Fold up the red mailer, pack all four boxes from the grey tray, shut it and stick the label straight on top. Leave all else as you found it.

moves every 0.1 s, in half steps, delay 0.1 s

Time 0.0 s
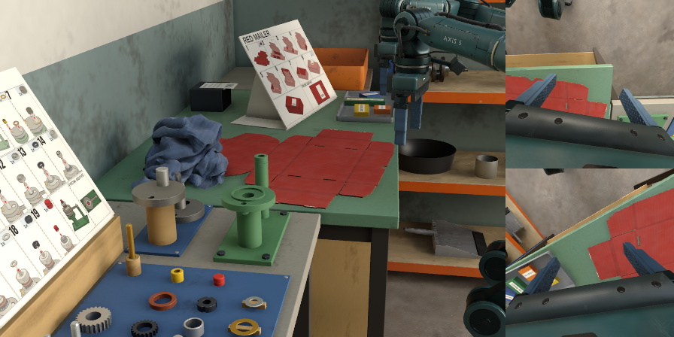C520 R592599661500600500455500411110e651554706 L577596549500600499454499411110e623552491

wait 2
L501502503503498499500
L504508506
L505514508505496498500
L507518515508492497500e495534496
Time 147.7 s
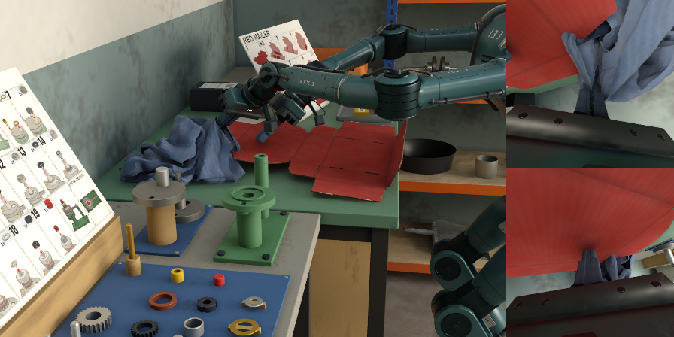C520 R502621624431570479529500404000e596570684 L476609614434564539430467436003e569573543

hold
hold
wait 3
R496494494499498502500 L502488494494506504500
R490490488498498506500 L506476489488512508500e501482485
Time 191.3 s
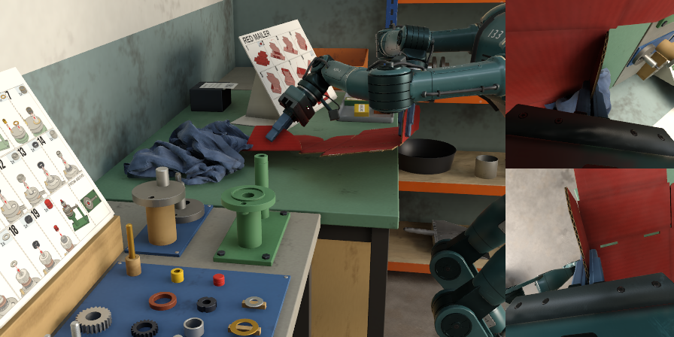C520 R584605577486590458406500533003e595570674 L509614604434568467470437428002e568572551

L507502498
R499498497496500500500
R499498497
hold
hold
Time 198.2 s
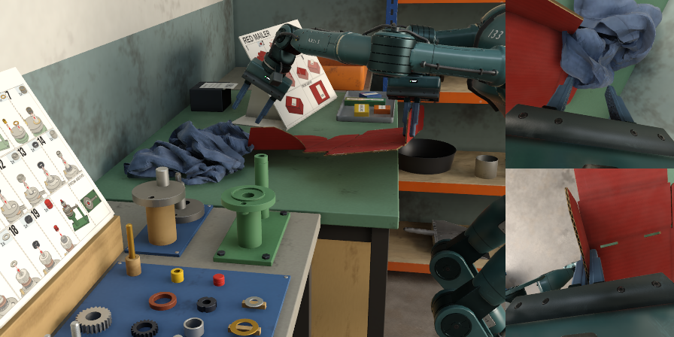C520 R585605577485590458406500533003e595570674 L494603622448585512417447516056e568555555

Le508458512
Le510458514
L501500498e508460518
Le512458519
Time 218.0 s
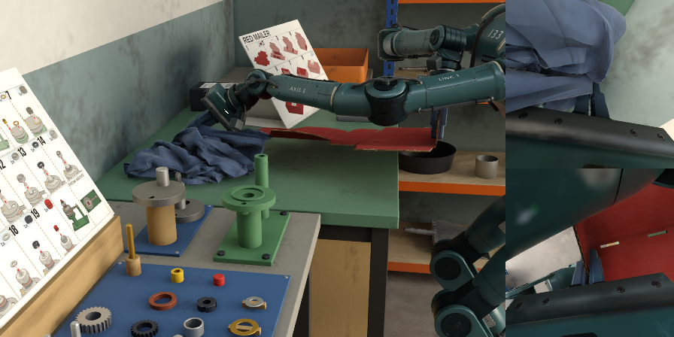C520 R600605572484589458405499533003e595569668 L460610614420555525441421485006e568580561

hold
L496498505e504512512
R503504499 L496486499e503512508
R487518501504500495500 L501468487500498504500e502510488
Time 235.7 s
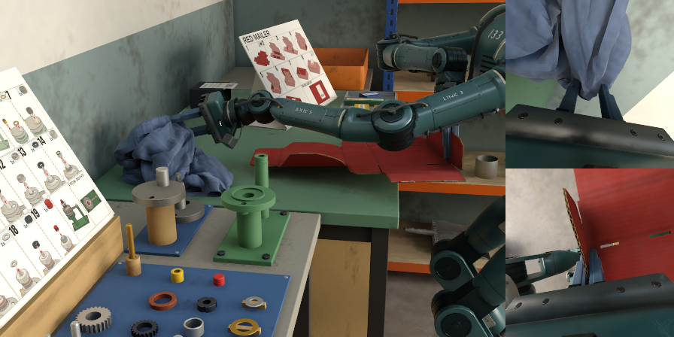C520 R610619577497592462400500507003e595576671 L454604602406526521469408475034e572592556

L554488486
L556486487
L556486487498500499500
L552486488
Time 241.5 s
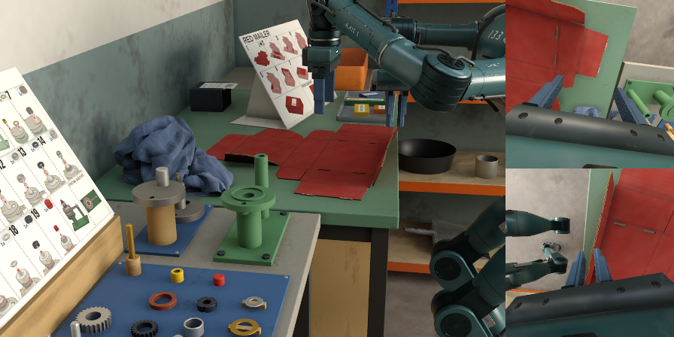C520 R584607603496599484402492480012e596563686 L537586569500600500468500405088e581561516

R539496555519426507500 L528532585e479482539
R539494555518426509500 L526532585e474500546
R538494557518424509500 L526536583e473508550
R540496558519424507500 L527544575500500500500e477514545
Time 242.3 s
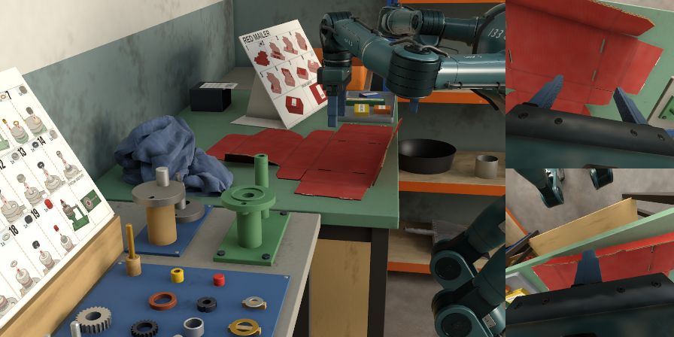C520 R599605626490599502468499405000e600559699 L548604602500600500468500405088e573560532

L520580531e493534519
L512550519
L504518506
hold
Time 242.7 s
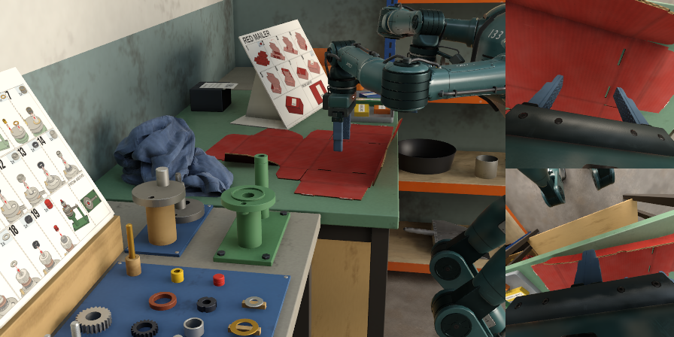C520 R600605626490600503469500405000e600559699 L552620608500600500468500405088e571567535

hold
R518510537498522495500 L497518501
R535520571495542492500 L497538503
R539528583493548489500 L499546504
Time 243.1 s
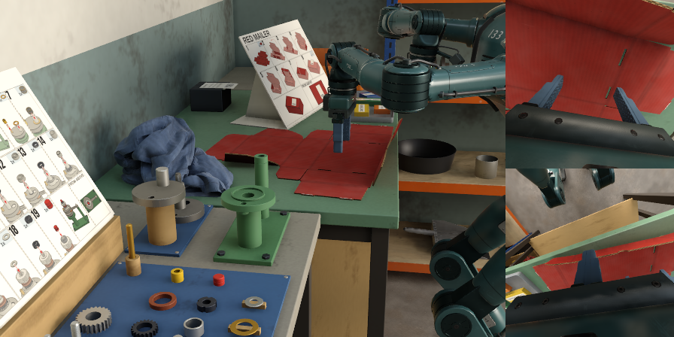C520 R601605629492600503463500407000e602559702 L552621608500600500468500405088e571568535

R534532573495546490500 L499544502
R526548557498538493500 L497534501
R517564545500530496500 L499522502
R511572534499524497500 L500516500
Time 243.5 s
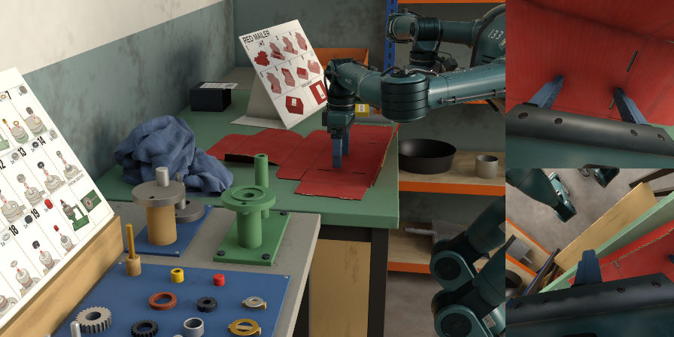C520 R608613644499600501435500424000e611566719 L552630609500600500468500405088e571572536

R505572526500518500500 L500514500
R501546513500510500500 L500512500
R500516504
hold
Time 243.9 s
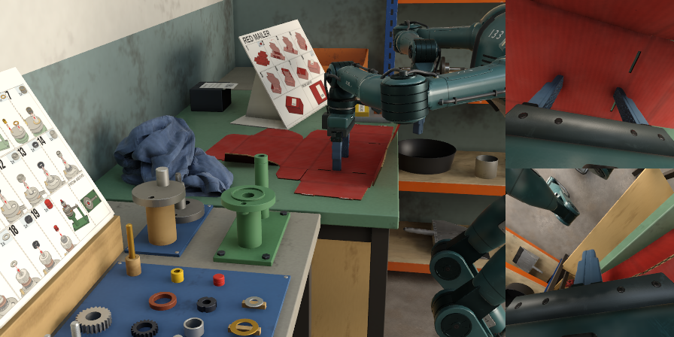C520 R610627650500600500425500434000e617574725 L552632609499600500468500405088e571573536

hold
R464508516 L500514500
R430514533500496500500 L500518500
R416514535500484500500 L500520500
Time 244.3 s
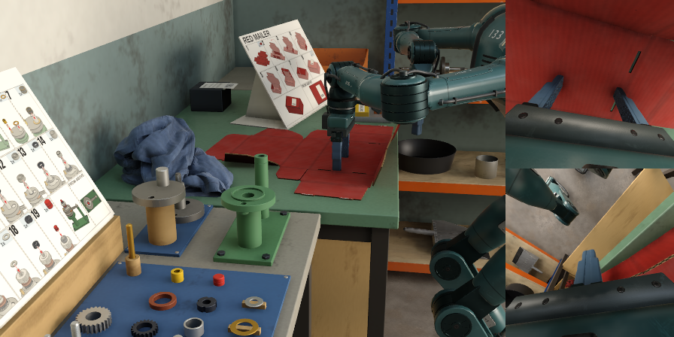C520 R607627651500600500425500434000e618575726 L552632609499600500468500405088e571573536

R414510525500468500500 L500522500
R410506506500450500500
R412502484500440500500
R426500457502448501500
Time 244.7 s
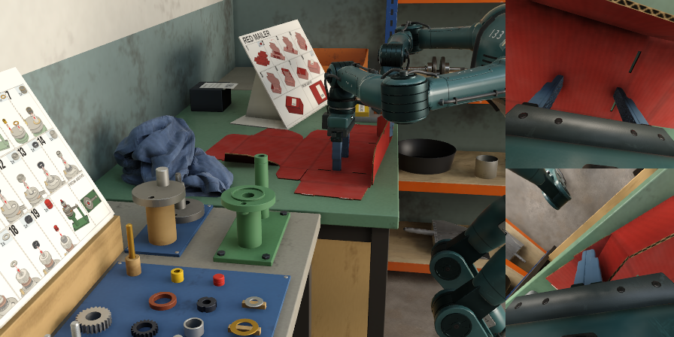C520 R589630656500600500441500419000e618575725 L552632609499600500468500405088e571573536

R444500438502462501500
R470500422499478502500
R494500419
R515502433
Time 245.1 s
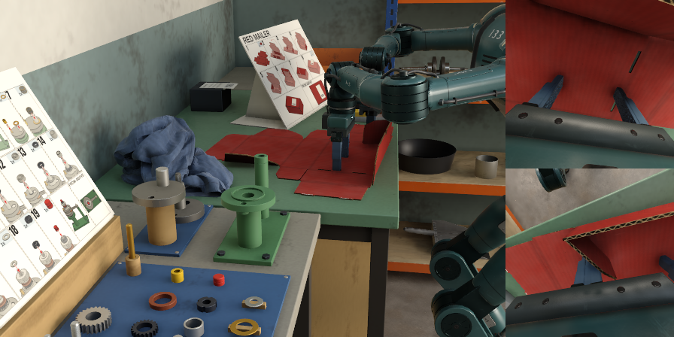C520 R577630644500600500468500405000e607574712 L552632609499600500468500405088e571573536

R518502458
R490498505
R454492547
R433484575
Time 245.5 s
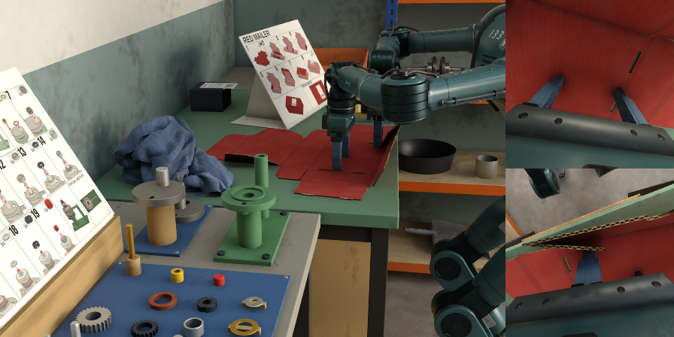C520 R579629635499600500468500405000e604575706 L552632609499600500468500405088e571573536

R431478585
R440482597
R446486608
R449488611
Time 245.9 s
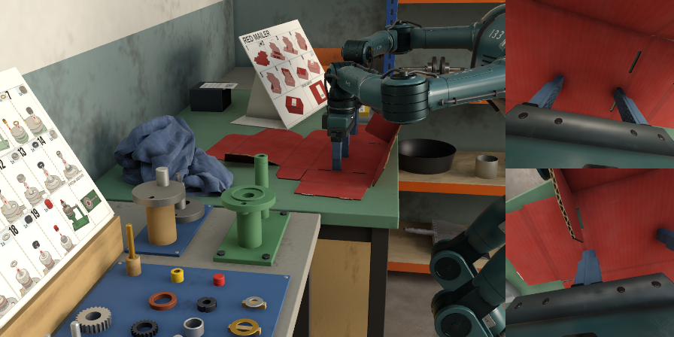C520 R565625653499600500468500405000e608572715 L552632609499600500468500405088e571573536

R450492609
R458508593
R469522572
R481520538
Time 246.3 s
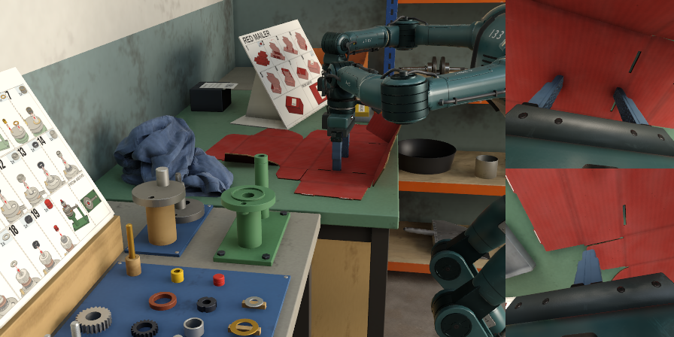C520 R555624675499600499468499405000e614571722 L552632609499600500468500405088e571573536

R493508512
hold
R498502499
hold
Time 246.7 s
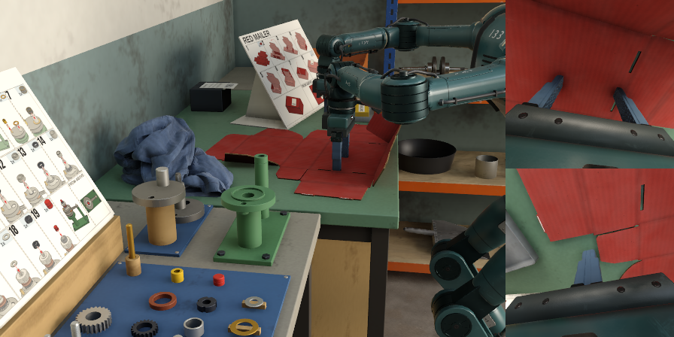C520 R553626680499600500468500405000e615572723 L552632609499600500468500405088e571573536

hold
R496504500
hold
R498504499501500498500
hold
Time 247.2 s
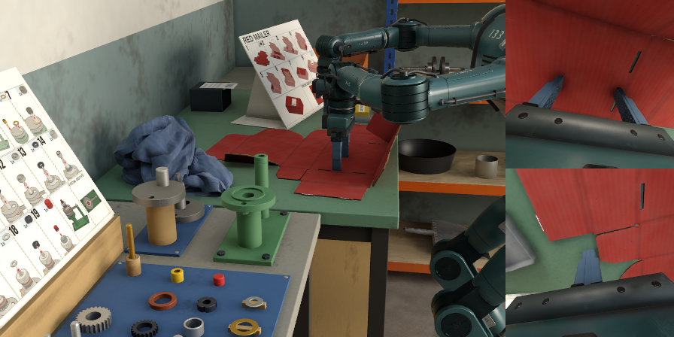C520 R553627680499600500468500405000e615572723 L552632609499600500468500405088e571573536

hold
R497502501
R497512501
R497532503
R497538503
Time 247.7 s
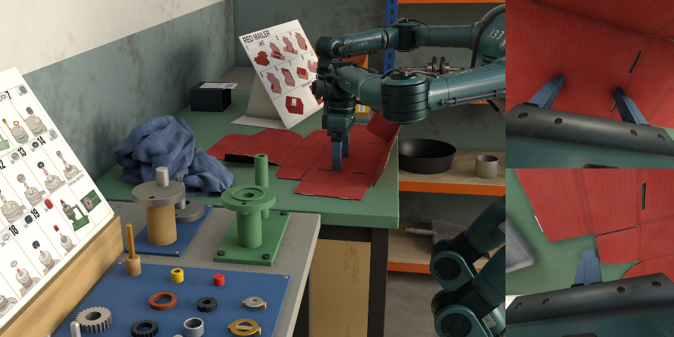C520 R553628680500600500468500405000e615572723 L552632609499600500468500405088e571573536

R497526501
R497512497
R496508494
R495508490
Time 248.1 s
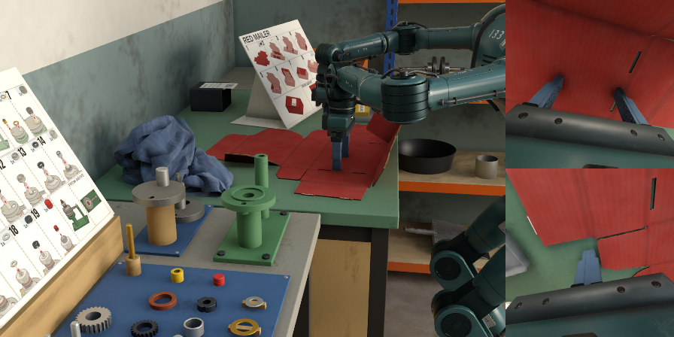C520 R552632681500600500468500405000e615574722 L552632609499600500468500405088e571573536

R493508485
R495502485
R496494488
R497484492
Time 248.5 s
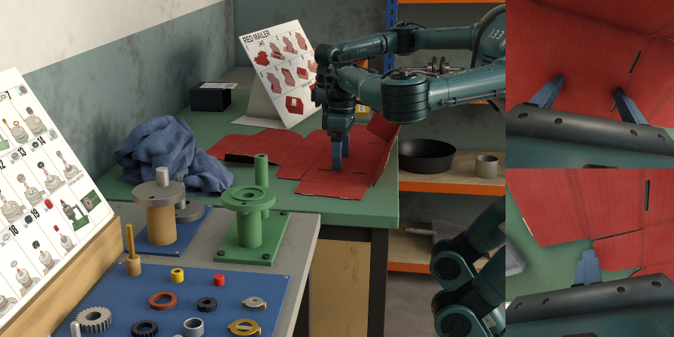C520 R552632679500600501468501405000e614574721 L552632609499600500468500405088e571573536

R493474489
R492470486
R492468482
R491466477
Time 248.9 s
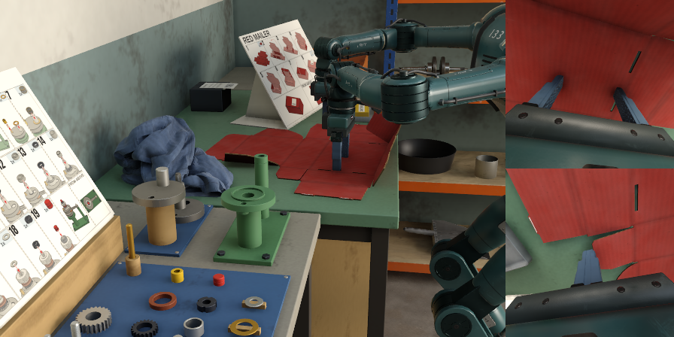C520 R551626677500600501468501405000e612571720 L551632609499600500468500405088e571573536

R488464470
R486466463
R483472455
R480482445
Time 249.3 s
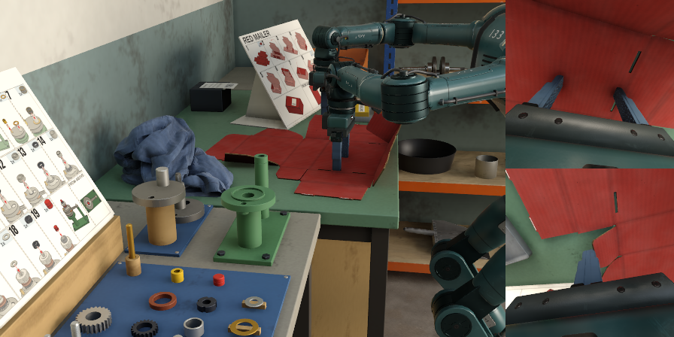C520 R550618672500600501468501405000e610568717 L551632609499600500468500405088e571573536

R477494438
R477506438
R477520438
R476534440
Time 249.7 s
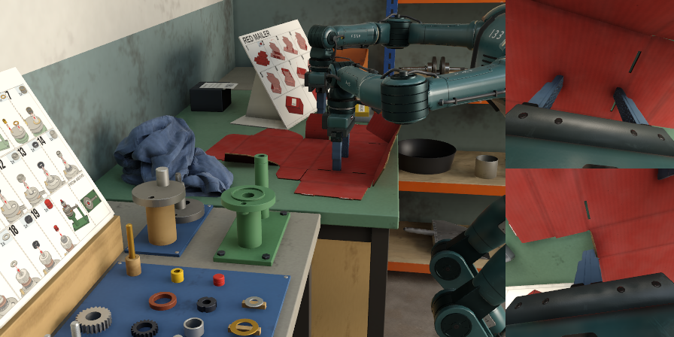C520 R545618659500600500468500405000e604567708 L551632609499600500468500405088e571573536

R478546445
R483552459
R488554474
R493542485
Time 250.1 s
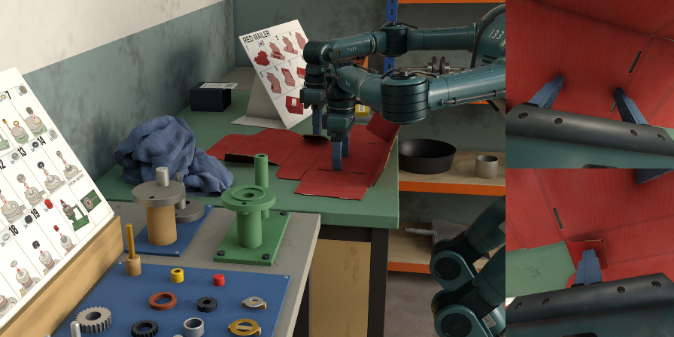C520 R542627649500600500468500405000e599571697 L551632609499600500468500405088e571573536

R496522494
R499494504
R503466516
R509446533
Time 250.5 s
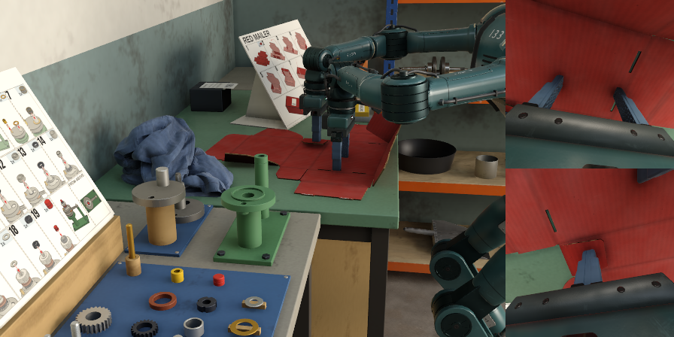C520 R542628648500600500468500405000e599573696 L551632609499600500468500405088e571573536

R516446549
R517456558
R516458560
R521456534500500500540 L502500494501500498460
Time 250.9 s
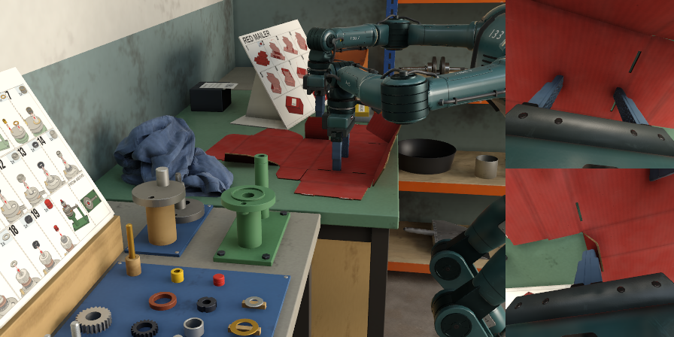C520 R545617659499600500468500405000e602568705 L551632609499600500468500405088e571573536

R530446488500500500540 L505458487501502498460
R540454440501500498540e494472487 L511420470500502500460
R548476407500500500540e482482468 L521412450500500500460
R545504404501500498540e482494463 L531424430500498500460
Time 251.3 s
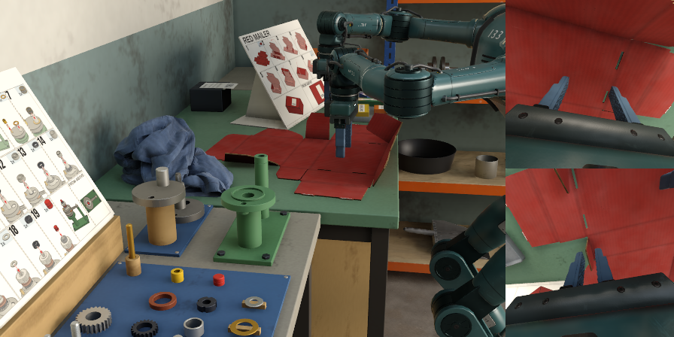C520 R552607653499600500468500405024e604562708 L553621604500600500467500405066e572570533

R535518424501500498540e483506466 L540436417500498500460
R524530447500500500540e491514479 L553452411500490500460
R517548466498500499534 L567470412499478497460e559484413
R512558481 L577490416499466497466
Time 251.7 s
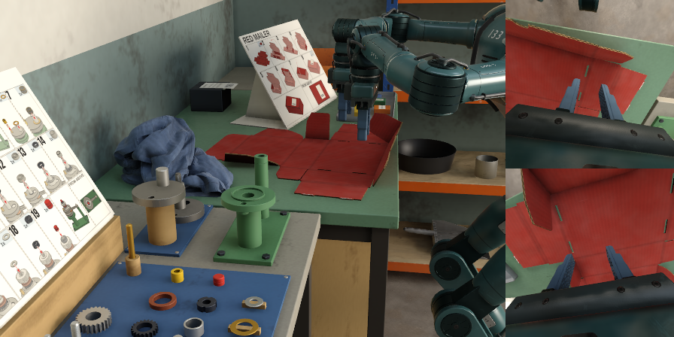C520 R559612639499600500468500405060e601563701 L563608587499600501473500404030e580564517

R509560488 L584500419498458499500
R507560494 L574526434498458499500
R504558495 L547554460499462497500
R503554497 L522578481501468498500
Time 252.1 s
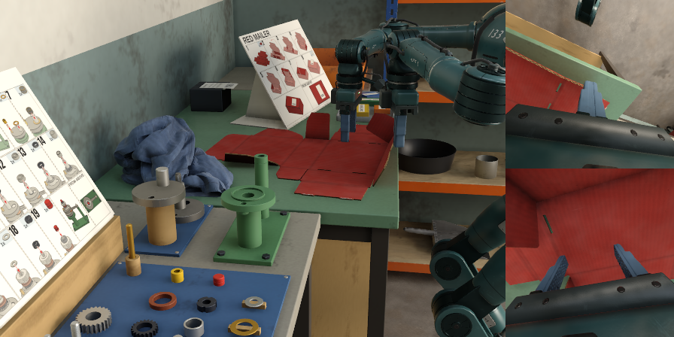C520 R561625636500600500468500405080e601569700 L579611572499600500502500400000e595564500

R501542498 L507592494501472498500
R500532500 L503574499500480500500
R500526500 L500536500
R499528502 L500508500500498500500
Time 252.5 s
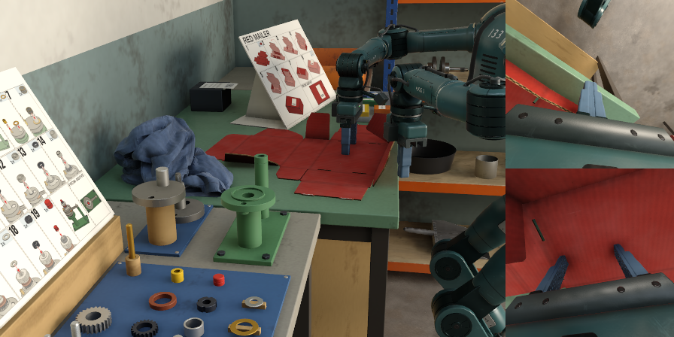C520 R562632636500600500468500405080e601573700 L581627570500600500519500402000e599569497

hold
hold
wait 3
L494502500
L493502502
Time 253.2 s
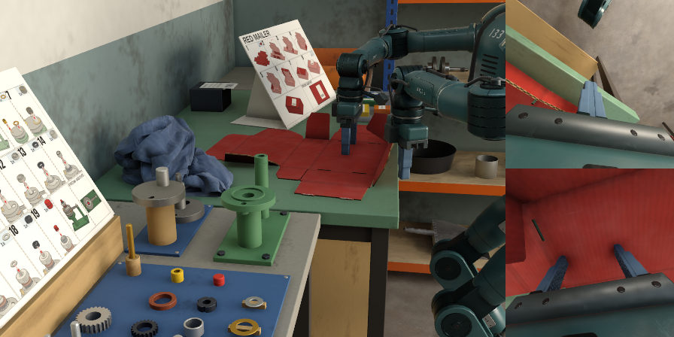C520 R562632636500600500468500405080e601573700 L581627570500600500520500402000e599570497

hold
hold
hold
L461506507
L426512515501504498500
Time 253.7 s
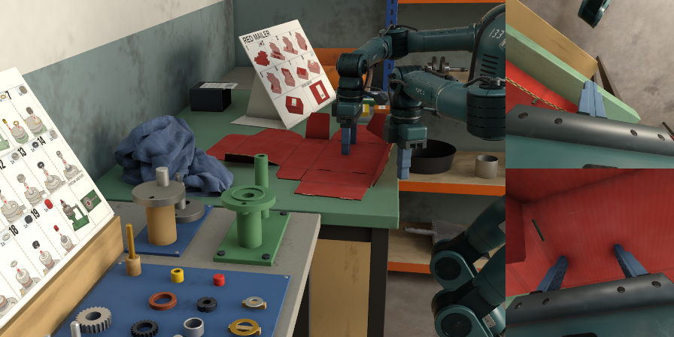C520 R562632636500600500468500405080e601573700 L581627570500600500520500402000e599570497

L415512528501522498500e456500537
L419508538500540500500
L431504553499552502500
L445502567500558500500
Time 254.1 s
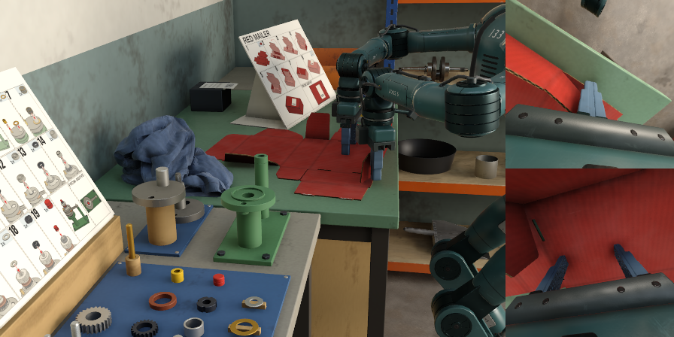C520 R562632636500600500468500405080e601573700 L565629575500600500504500400000e590570505

L470500579500548500500
L495500581500534500500
L523502575
L543502561500504500500e476496542
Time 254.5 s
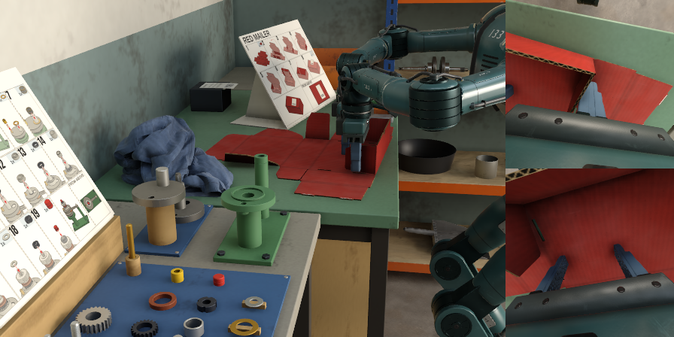C520 R562632636500600500468500405080e601573700 L558629591501600500470500405000e579572519

L551502541e486496527
L538500519500500500500
L489498502
L433496492
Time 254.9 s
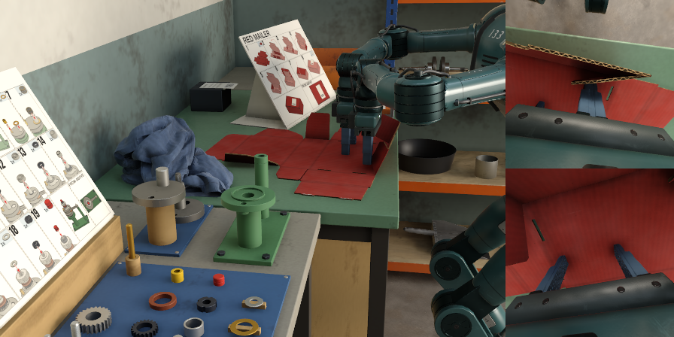C520 R562632636500600500468500405080e601573700 L567629601500600500468500405000e575571526

L402488482
L394480475
L390480463502500501500
L388486451
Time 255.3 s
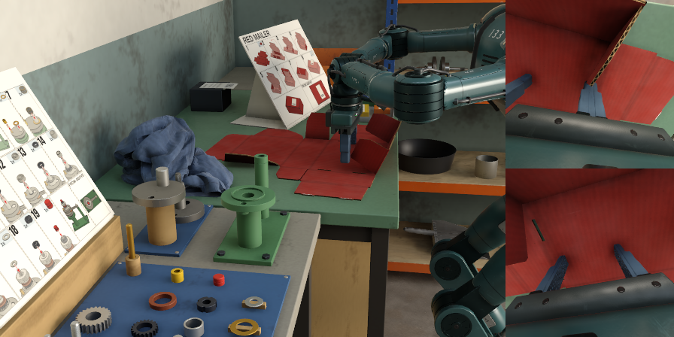C520 R562632636500600500468500405080e601573700 L547625596501600500468500405000e575570526

L386490444e495488507
L389494447e495488513
L406508454
L430524465
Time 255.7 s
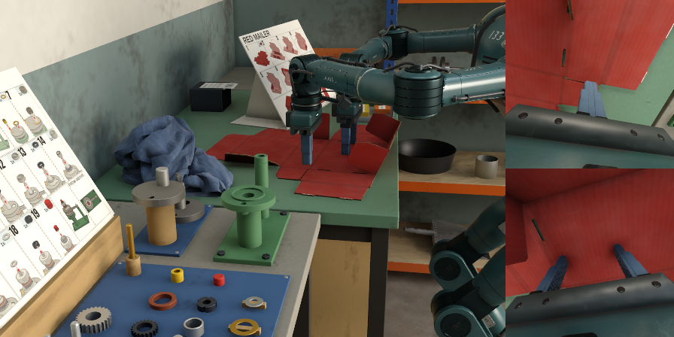C520 R562632636500600500468500405080e601573700 L526623586501600500468501405000e574568528

L460522481
hold
hold
hold
